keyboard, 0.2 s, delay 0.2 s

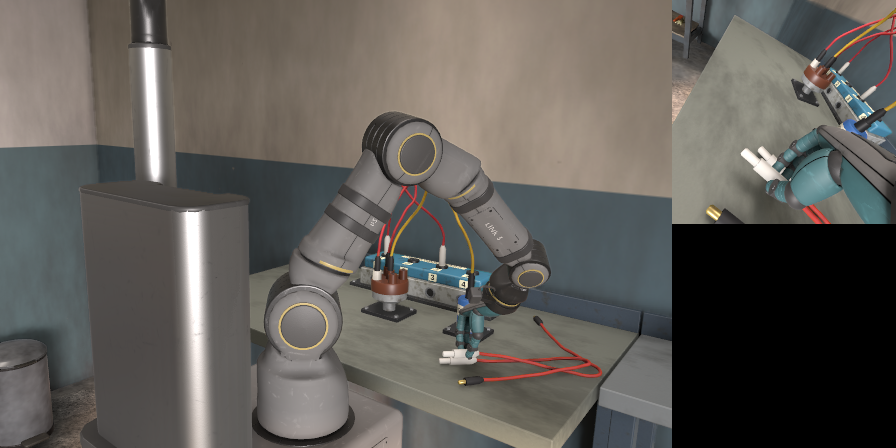R 244 421 951, -16 98 -9, -24 5 97, 7, tips 13 29 104, 18 48 104, 3 49 104. Base. Camera 463, 0 19 98, 100 -1 0

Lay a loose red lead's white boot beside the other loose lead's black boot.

> a3 f13 s5 x7
